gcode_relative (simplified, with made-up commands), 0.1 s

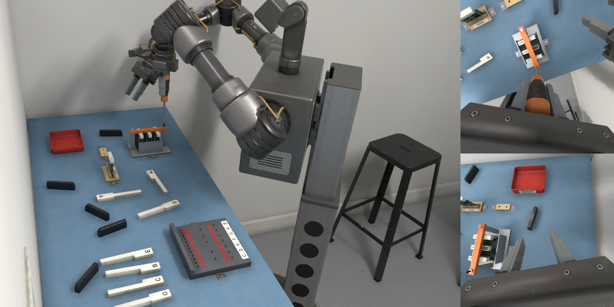R 638 -199 145, 36 46 -81, 78 -62 0, 48. L 475 -107 229, 0 0 -100, 3 -100 0, 29. Base. Camera -78 1337 892, 17 -85 -50, -96 -25 9

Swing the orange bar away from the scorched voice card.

T2 G91 G1 X0.2 Y0.7 Z0.0 A-0.1 B0.0 C11.8 S0.2
